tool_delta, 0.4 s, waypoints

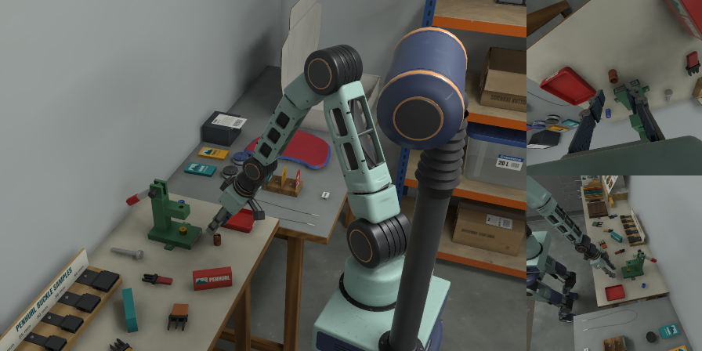R -117 1046 1277, -41 87 26, -55 -1 -84, 46. Base. Camera 1121, 0 57 82, 100 -1 0

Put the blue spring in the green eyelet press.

R424463491501498501500 B500500500
